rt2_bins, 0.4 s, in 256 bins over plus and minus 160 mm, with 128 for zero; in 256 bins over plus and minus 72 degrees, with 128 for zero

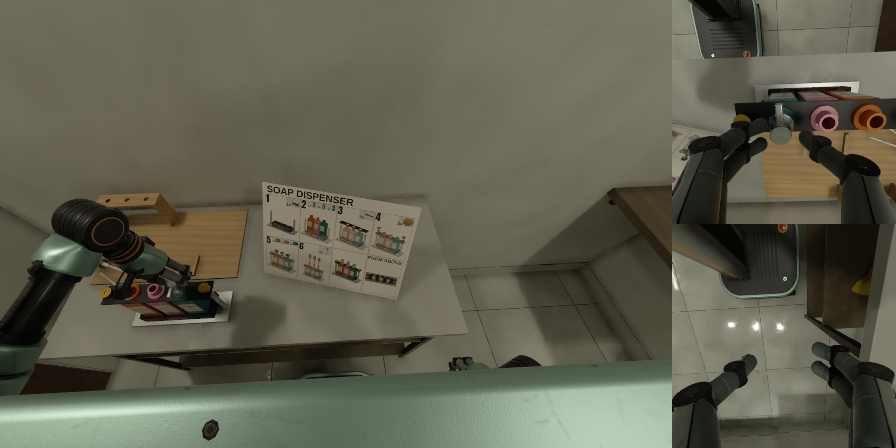R 129 -303 853, 0 0 -100, 100 0 0, 60, tips 0 -39 145, 12 38 146, -12 38 146. L 372 371 1003, 0 0 -100, 8 100 0, 34, tips 0 25 146, 12 -26 146, -12 -26 147. Base. Camera 122 -3 1580, 56 -3 -83, -5 -100 0

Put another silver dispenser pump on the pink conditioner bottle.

0 128 128 128 128 128 128 133 128 128 128 128 128 128 128 128 128 128 128 139 128 128 128 164 128 133 128 128 124 128 128 125 128 128 128 128
